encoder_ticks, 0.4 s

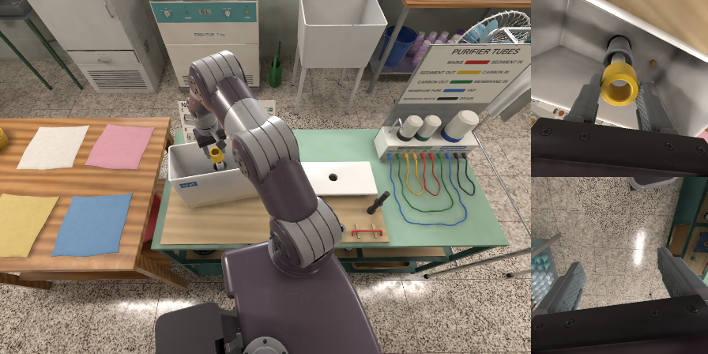R joints 27 -3 17 127 0 39 -27, 292 -307 486, 0 0 -100, 0 100 0, 94. L joints 109 55 11 80 1 35 -9, -90 634 289, 1 -1 -100, -98 -18 -1, 46. Torso joints 930. Base. Head 76 60. Camera -45 66 1029, 12 49 -86, 97 -24 0
2356,2012,2245,3488,2048,2496,1741,94,3287,2673,2175,2953,2059,2445,1940,46,930,0,0,2048,2911,2728

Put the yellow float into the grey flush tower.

2357,2013,2245,3487,2048,2496,1739,94,3280,2726,2185,2919,2049,2415,1956,37,930,0,0,2048,2911,2728
